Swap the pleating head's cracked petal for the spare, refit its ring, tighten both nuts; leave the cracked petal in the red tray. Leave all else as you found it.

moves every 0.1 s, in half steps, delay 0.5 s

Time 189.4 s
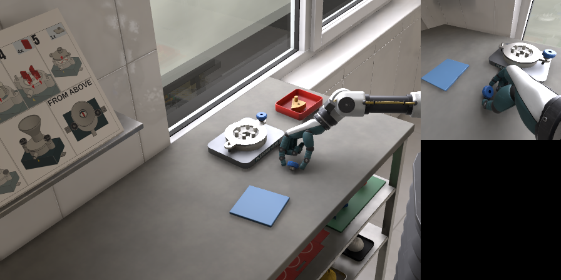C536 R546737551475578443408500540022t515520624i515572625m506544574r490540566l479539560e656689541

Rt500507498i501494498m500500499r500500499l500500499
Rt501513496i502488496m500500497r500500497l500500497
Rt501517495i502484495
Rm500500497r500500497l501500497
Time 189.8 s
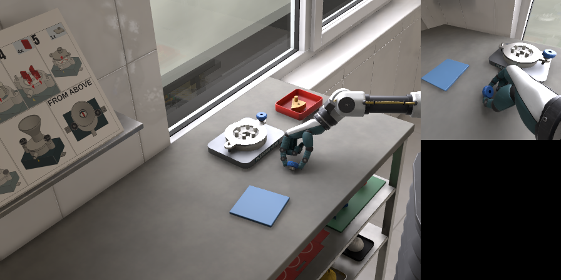C536 R546737551475578443408500540016t515524624i515567625m506544574r490540566l479539560e656689540

Ri502484495m500500497r500500497l501501498
Rm500500497r500500497l501501498
Rm500500497r500500497l500500498
hold
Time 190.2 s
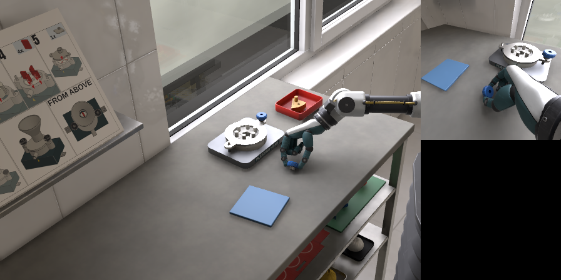C536 R546737551475578443408500540014t515526624i515566625m506544573r490540565l479539558e656689541

R498490499m500500497r500501497l500500498
R498476499
R493462500505500499500m500500497r500501498l500501498
R480454502516500493500
R463450508525498489500m500501498r500501499l500501499
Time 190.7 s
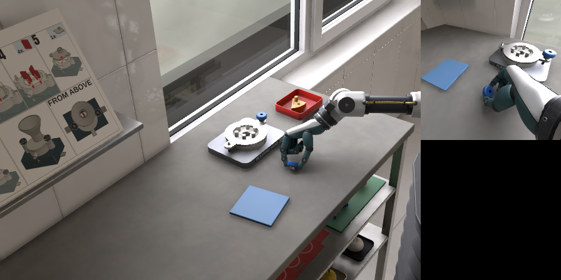C536 R546737551475578443408500540013t515526624i515566625m507544568r490540560l479540554e656689540

R446450513531500486500
R434456517536500486500
R429462519537500484500r499501499
R428468521537498484500
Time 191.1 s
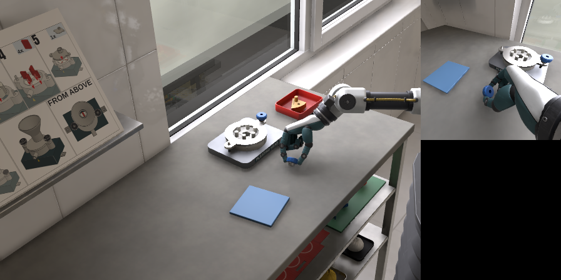C536 R546733551475579444409500540013t515526624i515566625m507544564r490541558l478541552e656688542

R427470522537498484500
R427474522537498484500
R428476521537500484500
R428480521537500484500
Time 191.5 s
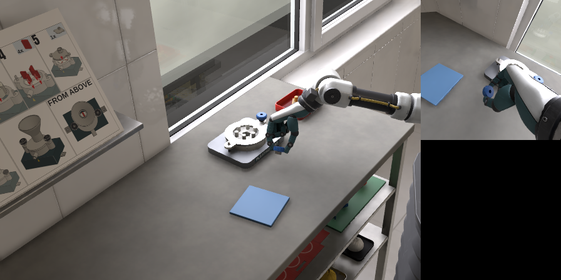C536 R535724555483591463408499540014t515526624i515566625m507545563r490542557l478541551e644693538

R428482521537500484500
R428488521536498486500
R433494519533498487500
R450504515527498490500
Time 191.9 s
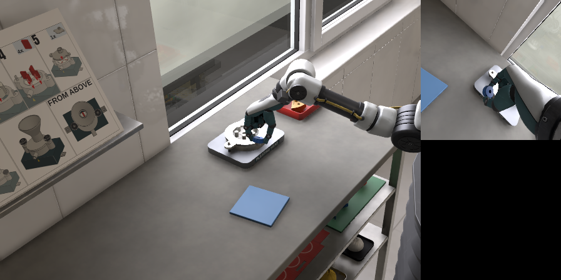C536 R521719561494599486408500539014t515526624i515566625m507545563r490542556l478541551e618697527

R470512508520498493500
R489518503
R498514499504500500500
hold
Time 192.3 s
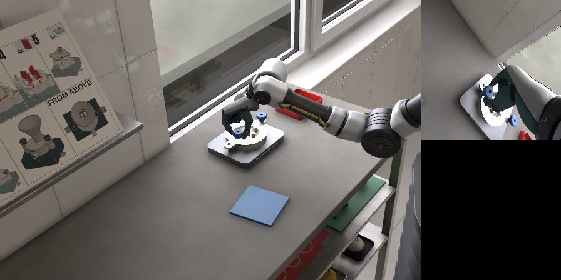C536 R507717566504599509408500538014t515526624i515566625m507545563r490542556l478541551e596692517

hold
R501498498
hold
hold
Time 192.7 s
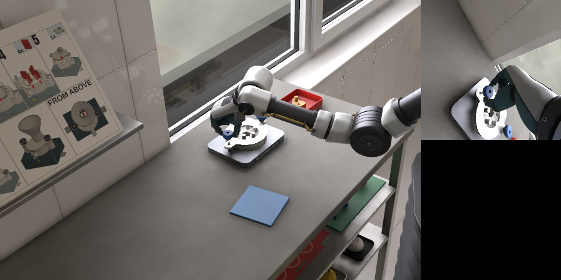C536 R501720568509598520407500537014t515526624i515566625m507545563r490542556l478541551e588687513

hold
hold
R504494498
hold
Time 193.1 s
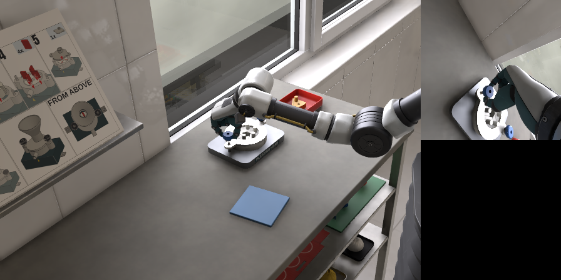C536 R502721568508598521407500538014t515526624i515566625m507545563r490542556l478541551e588688513

R504494498
hold
hold
hold
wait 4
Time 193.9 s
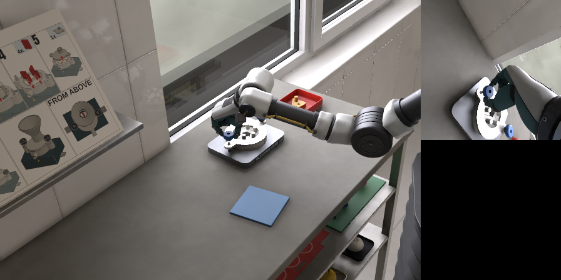C536 R502720569508598521407500538014t515526624i515566625m507545563r490542556l478541551e589688513

hold
R502498497501500498500
R500502496501500491500
R499506497502500489500
R499506497
R502510497
R502508497
R504506498
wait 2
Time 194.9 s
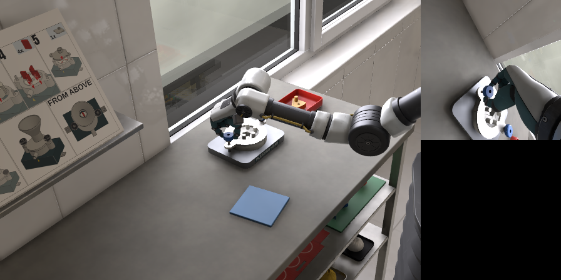C536 R502722569513597521407504538014t515526624i515566625m507545563r490542556l478541551e587686512

R502494497
hold
hold
hold
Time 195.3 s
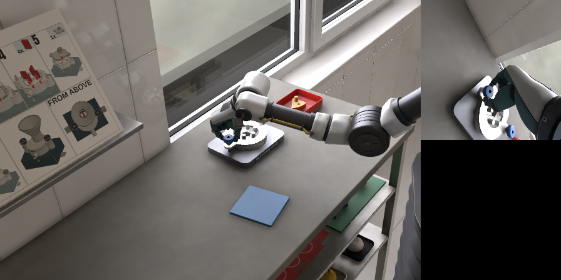C536 R502724569513597521408504538014t515527624i515566625m507545563r490542556l478541551e587686512

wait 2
Rt501509498i502490497
Rt500502500i500498500
Rt500498500i500502500
R502496497t500496500i500503500
Rt500492500i500508500m500500502r500499501l500499501
Ri500509500m500499505r501497503l500499504
Ri500506500m500500506r500499506l500499503
Ri500501500m500500506r500499504l501499506
R503496499494500503500m500500506r500500503l501499504
R504496500482500511500r500500502l501499504
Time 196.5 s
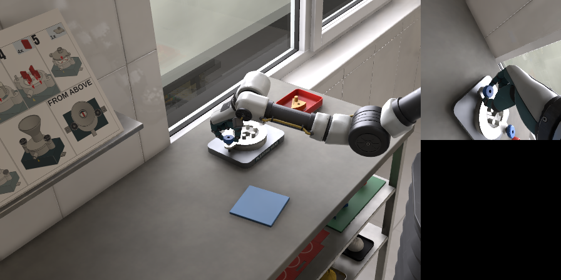C536 R502723568513597521408504538017t515525624i515569625m507545563r490542556l478541551e587687512

R505496503474502517500r500500502
R505498503473502519500r500500502
R503498502478500515500m500500501r500500502
R502496501485500510500r500500502
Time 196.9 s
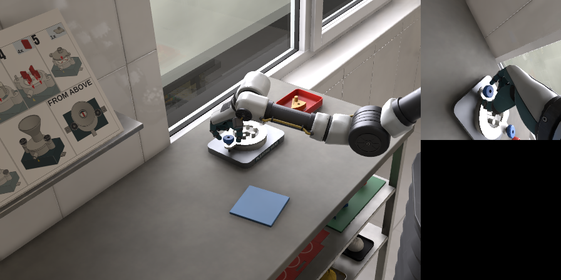C536 R502724568513597521408504538028t515518624i515577625m507544569r490540561l478540555e587686512

R501496498493500505500
hold
hold
hold
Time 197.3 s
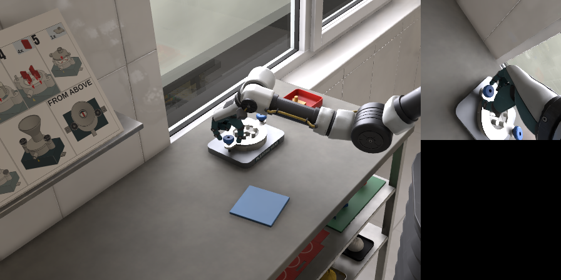C536 R502724569505600507408502538027t515518624i515576625m507544573r490540564l479539559e591687517

R510496494
R520496493
R537496503
R550496513
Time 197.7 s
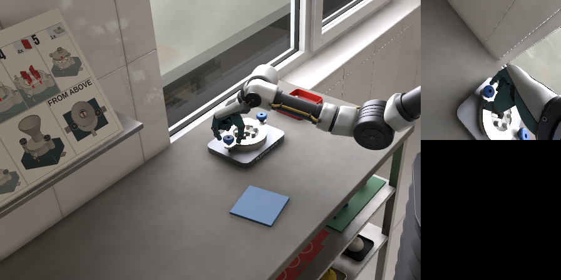C536 R502724569500600500407500538027t515518624i515576625m507544574r490540566l479539559e592687519

R556498500
R549498475
R522496450i502493500
R493496445
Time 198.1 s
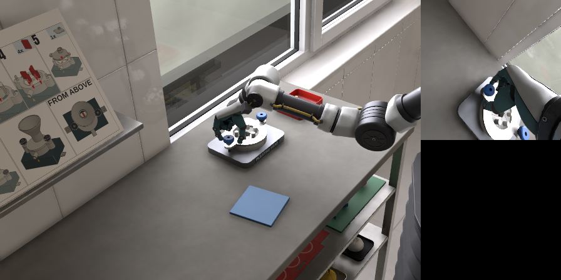C536 R504724568500600500407500538027t515518624i515576625m507544574r490540566l479539559e594689519

R463498456
R447500483
R456500521i500504500
R477500547i499507500
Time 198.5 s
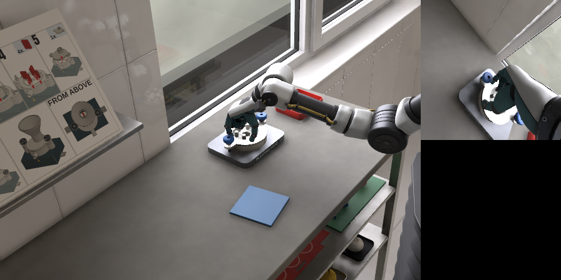C536 R513724569500600500408500538029t515518624i514579625m507544574r490540566l479539559e603694521

R510498554i499508500
R541496549i498508501
R556498514i498499500
R552498479i498494500
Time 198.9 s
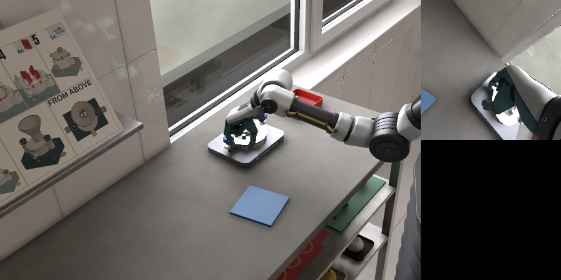C536 R509724561500600500407500538024t515518624i516569625m507544574r490540566l479539559e599694515

R522496450i499493500
R490496441i500492500
R461496452i502494500
R445500480
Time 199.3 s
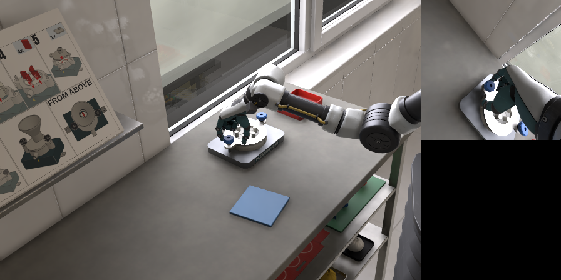C536 R507724569500600500407500537031t515518624i516584625m507544574r490540566l479539559e598691521

R454502520i501504500
R476502549i500507500
R511498557i499508500
R541496549i498509501
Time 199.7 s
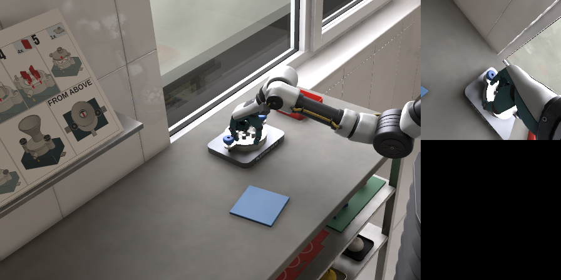C536 R514724564500600500408500539026t515518624i514573625m507544574r490540566l479539559e604695518

R558498515i497499500
R552498479i498494500
R522496450i499493500
R490496441i501493500
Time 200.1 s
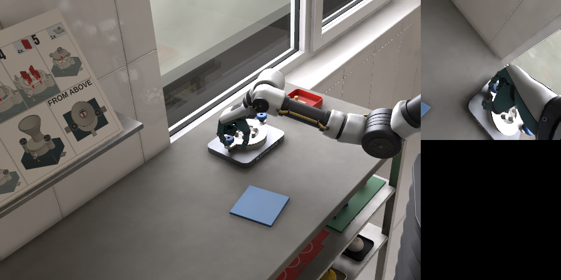C536 R505724563500600499407500537024t515518624i518570625m507544574r490540566l479539559e596691517

R460496454
R446498482
R455500522
R476502549i500507501
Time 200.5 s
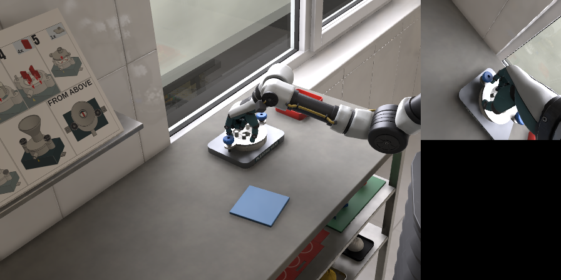C536 R513725569500600500408500538030t515518624i513582625m507544574r490540566l479539559e604694521

R511500557i499508501
R539498553i497509501
R556500519i498500499
R552498482i499494499
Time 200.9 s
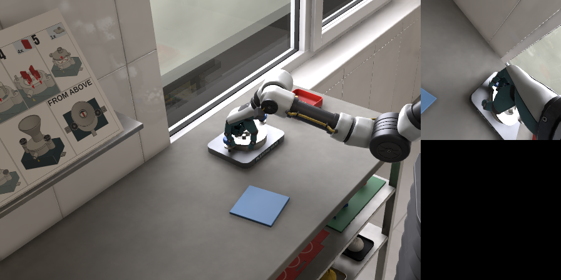C536 R509724561500600500408500538024t515518624i515570625m507544574r490540566l479539559e599694515

R524494451i500494499
R490494441i501493500
R459496455i502494500
R444498481
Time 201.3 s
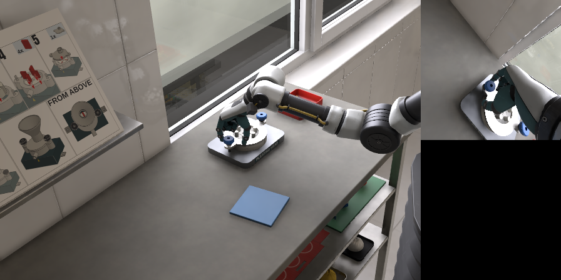C536 R507725569500600500407500537031t515518624i515584626m507544574r490540566l479539559e598691521

R453500521i500504501
R470500547i499507501
R482500550i499508501
R488498537i497508501
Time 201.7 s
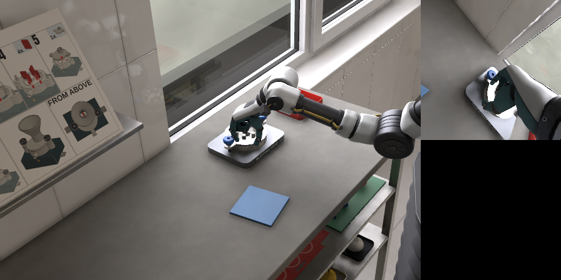C536 R514724564500600500408500539026t515518624i514574625m507544574r490540566l479539559e604696518

R489496515i498502500
R492492502i500499500
R493494496
Ri501498500
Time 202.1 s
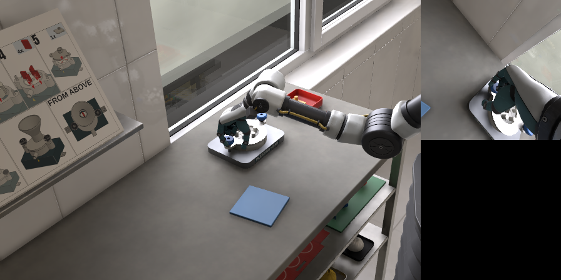C536 R505725563500600499407500537025t515518624i517571625m507544574r490540566l479539559e596691517

hold
Ri500499500
hold
R503496499
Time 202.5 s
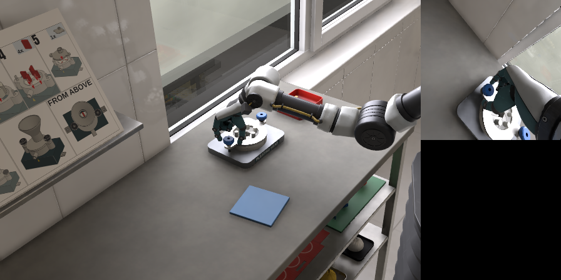C536 R503725569500600499407500538029t515518624i514579626m507544574r490540566l479539559e593688520

R504496498
R510496494
R518496492
R536496502
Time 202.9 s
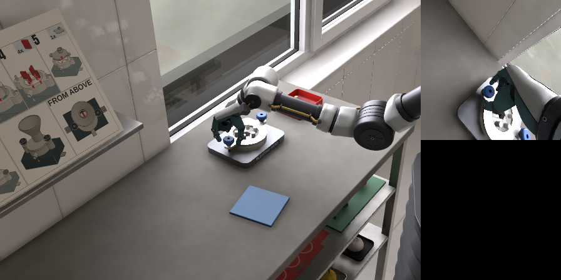C536 R502725569500600500407500538028t515518624i515577626m507544574r490540566l479539559e592687519

R551496511
R556498500
R551498476i500493499
R522498450i501492499
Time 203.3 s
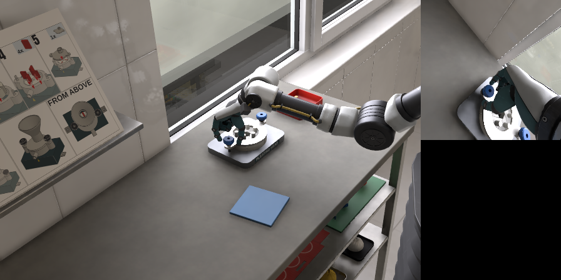C536 R503725569500600500407500538028t515518624i515576626m507544574r490540566l479539559e593688519

R496498440i502493499
R481498441i502496500
R479500456i501502501
R462498485i500503501
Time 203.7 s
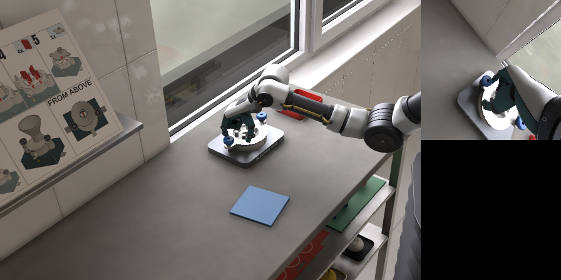C536 R511725570500600500408500538030t515518624i514582626m507544574r490540566l479539559e601692522

R445498512i500503500
R452496544
R474496561
R491494551
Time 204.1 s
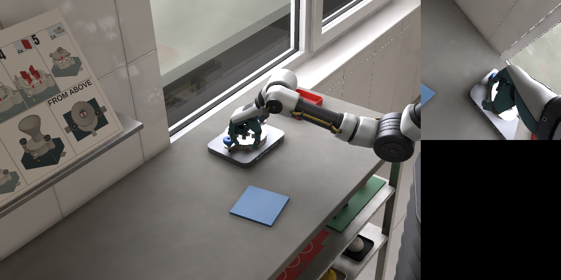C536 R513725561500600500408500538026t515518624i515572624m507544574r490540566l479539559e603696515

R497494521501494503500t500503500i500497500
R497496501502462501500t500509499i500492499m500500499r500500499l500500499
R500496496500426500500t500503500i500498500m499500500r500501500l500501500
R501496498500404500500t501512498i501489498m500499499r500501499l500500499
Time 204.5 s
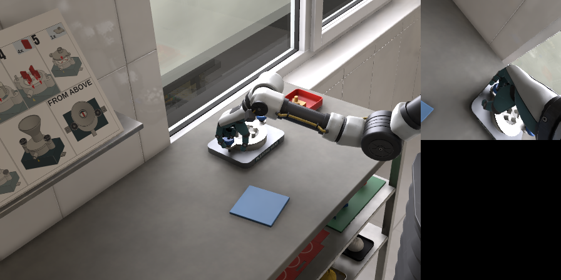C536 R504725562500600500407500538027t515518624i515575625m507544574r490540566l479539559e595691515

R501494498499406502500t500497501i500502501m500500501r500500501l500500501
R501494498499436502500i499503501
R503494495499470502500t499494501i499504501
Rt500498500
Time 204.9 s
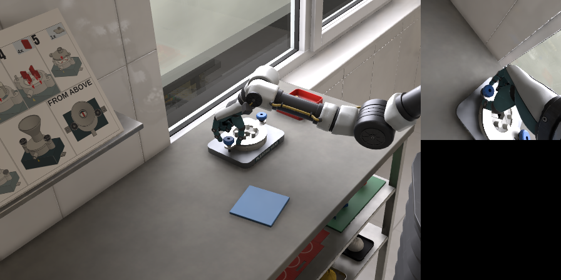C536 R502725569500600500404500530022t515521624i515572625m507544574r490540566l479539559e593687521

Rt500506500i500495500
Rt500506500
R501496498t500505500i500494500
Rt500504500i500499500
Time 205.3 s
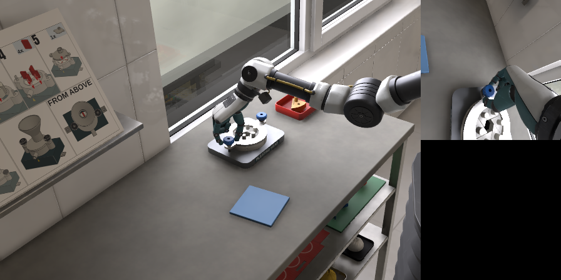C536 R502725569500600500404500473020t515523624i515572625m506544574r490540566l478539560e588677530

R501496498t500501500
Rt501512497i502486496m500500498r500500499l500500499
Rt502526491i504471490m500500497r500500497l501500497
Rt504537483i507461482m500500497
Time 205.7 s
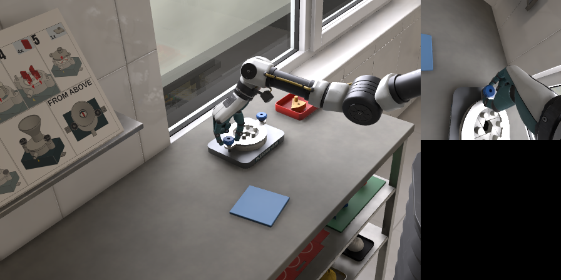C536 R502725569500600499405499469017t515525624i515570626m506544575r490540566l478539560e588676531

Ri507463483m500500497r500500497l501501497
Rt504537483m500500497r500500497l501500497
Ri507463483m500500497r500500497l500500498
Rm500500497r500500497l500500498
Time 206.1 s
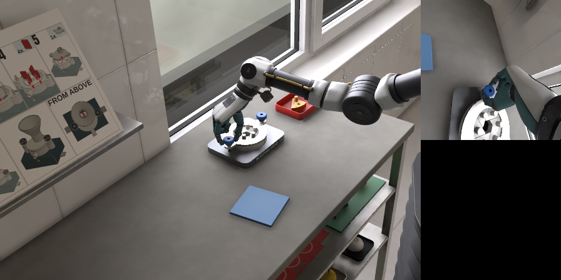C536 R502725569500600499405499470014t515527624i515568625m507544574r490540566l478539559e588676531

hold
Ri507462482m500500497r500501497l500501498
R501496498500510500500
R501496498501530498500m500500497l500501498
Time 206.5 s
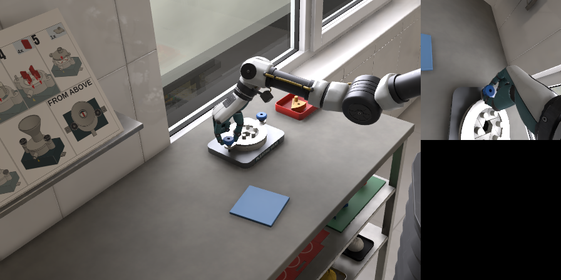C536 R502725569500600499405499470012t515529624i515567625m507544570r490540562l479539555e588676531

R502496497501546498500m500500497r500501498
R502496497502554501500
R501496498502556501500
R501496498500556500500m500501500r499502499l500501499
R501496498500556500500
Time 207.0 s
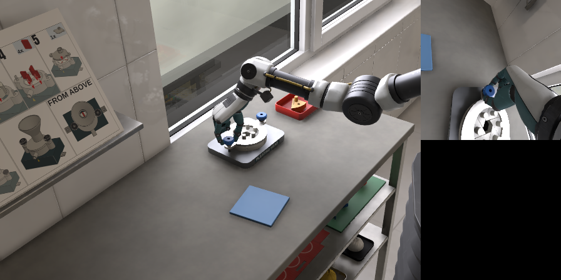C536 R502725569500600499404499472012t516529624i515567625m507544566r490541558l479540553e588676530

R501496498500556500500
R501494498500556500500
R501496498501554498500
R501496498501556498500
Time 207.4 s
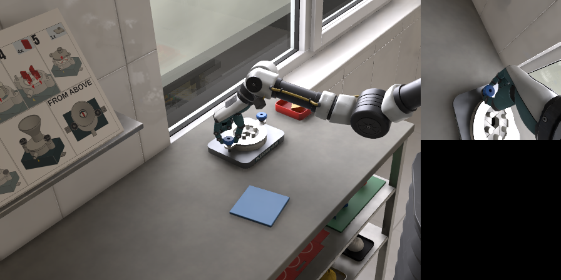C536 R502725569500600500400500505012t516529624i515567625m507544563r490541556l478541552e592684525

R501494498501556498500
R500494500500556500500
R500496500500556500500
R500494500502556501500
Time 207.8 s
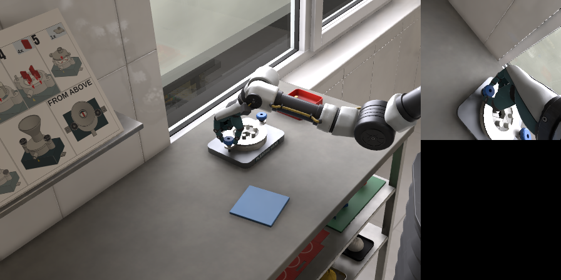C536 R502725569500600499409500542013t516529624i515567625m507545563r490543556l478542551e592688519

R501494498501556498500
R501494498501556498500
R501494498500556500500
R501494498500556500500
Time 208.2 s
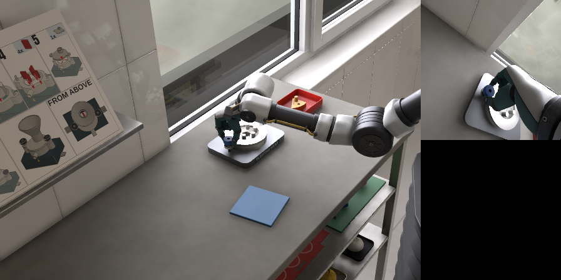C536 R502725569500600499431500573013t516528624i515566625m507545563r490543556l478542551e589688513

R500494500500556500500
R500494500500556500500
R500496500500556500500i507464483
R502494501500546500500
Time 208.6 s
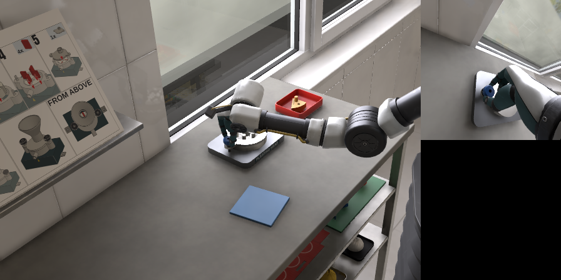C536 R502725569500600500463500593013t516528624i515566625m507545563r490543556l478542551e583684509

R503494499500526500500
hold
hold
R504496498500500500500
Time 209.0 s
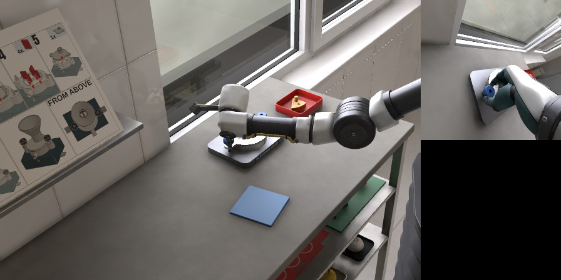C536 R502725568500600500500500600013t514527624i515566625m507545563r490543556l478542551e575675508

hold
hold
hold
R502496497500500500500
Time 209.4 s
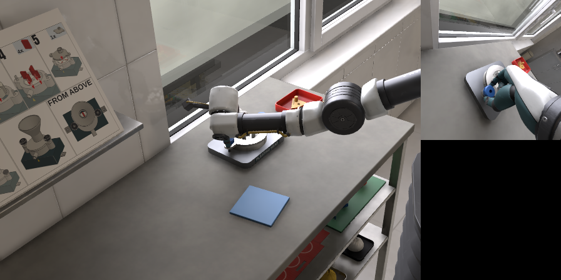C536 R502725569499600500521500598013t513527624i515566625m507545563r490543556l478542551e570667509

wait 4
Rt503520494i503481494
Rt500499500i500499500
Rt500498500i500502500
Rt500496500i500504500
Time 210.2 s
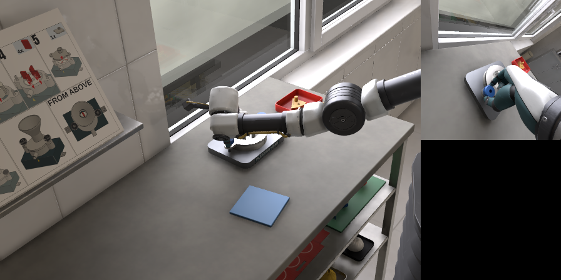C536 R502725568499600501521500598013t514528624i515566625m507545563r490543556l478542551e570667508

Rt500493500i500506500m500499503r500499502l500499501
Rt501494500i500506500m500499506r501497503l501497503
Rt501497500i500502500m500498507r500499505l500499504
Rt501500500m499499507r500499503l500499503
R503496499498486499500t501501500r500500506l500501504
R503496499498458499500t501501500m500501503r500499505l501499504
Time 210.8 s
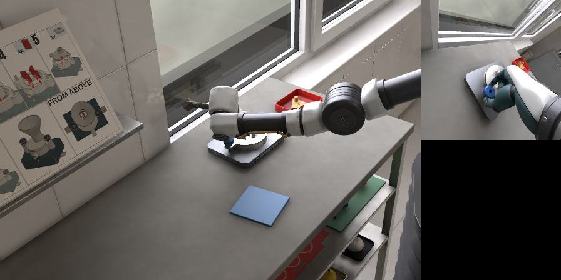C536 R502725569499600500521500598018t513524624i515569625m507545563r490543556l478542551e570667509

R504496500500436500500r500500504l501499504
R504496500500420500500r500500502
R503494499502406501500m500500501
R501494498502396501500
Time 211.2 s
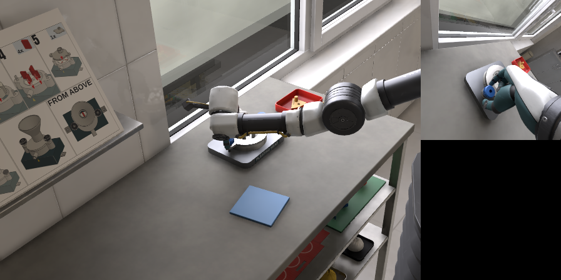C536 R502725568499600500521500598024t514519624i515573625m507543571r490541560l478540555e570667509

R501496498502392501500
R501496498500392500500
R501496498500392500500
R501494498500394500500
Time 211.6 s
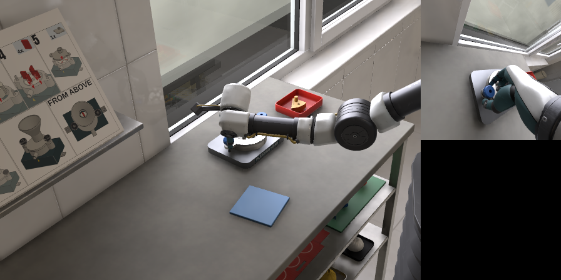C536 R502725569500600499484501599023t515520624i515573625m507544574r490540565l479539559e579680508

R501496498499396502500
R501494498499418502500
R501494498499454502500
hold
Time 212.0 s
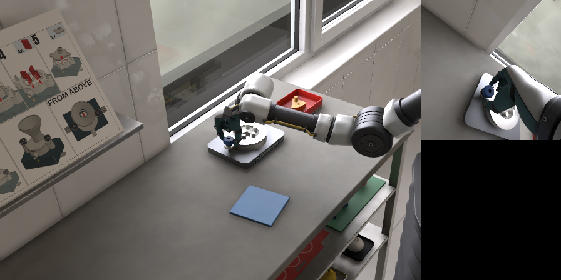C536 R502725569500600500423500564023t515520624i515573625m506543574r490540566l479539559e590688515

hold
Rt500504500i500495500
hold
Rt500504500i500495500
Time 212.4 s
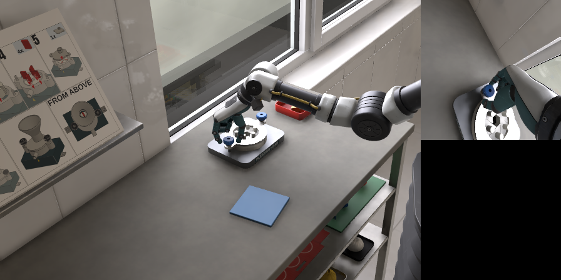C536 R502725569500600501400500501023t515520624i515573625m506543574r490540566l479539559e592683526

Rt500504500i500494500
Rt500504500i500499500
R502496497t500504500
Rt500505499i501491498
